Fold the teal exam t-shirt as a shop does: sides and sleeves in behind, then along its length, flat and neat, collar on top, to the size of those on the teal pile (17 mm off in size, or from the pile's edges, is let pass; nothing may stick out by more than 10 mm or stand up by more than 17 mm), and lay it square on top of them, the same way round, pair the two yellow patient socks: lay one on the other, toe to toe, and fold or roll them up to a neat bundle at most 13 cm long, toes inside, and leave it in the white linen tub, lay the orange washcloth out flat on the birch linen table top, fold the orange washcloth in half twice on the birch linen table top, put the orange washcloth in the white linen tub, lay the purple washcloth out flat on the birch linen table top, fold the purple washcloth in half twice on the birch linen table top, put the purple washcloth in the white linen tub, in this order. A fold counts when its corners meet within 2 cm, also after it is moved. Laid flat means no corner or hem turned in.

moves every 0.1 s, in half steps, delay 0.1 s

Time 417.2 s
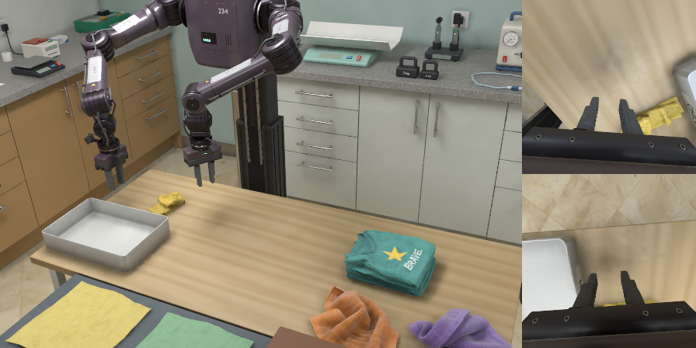C528 R367726658500600500544500590036e355626726 L443719642500600501411501455032e509614637

hold
hold
hold
hold
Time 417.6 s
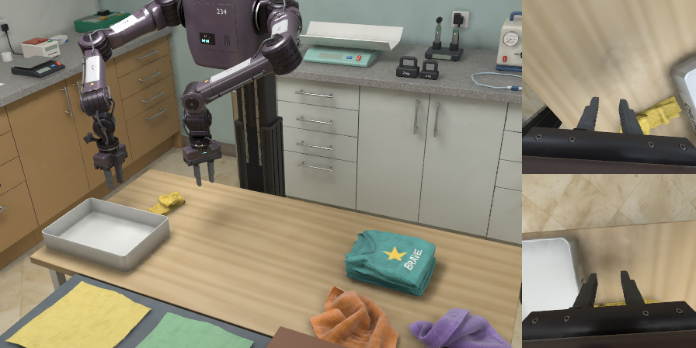C528 R367725660499600500544501590036e353626726 L444718644500600500411500455032e509614635

L497504492
hold
hold
hold
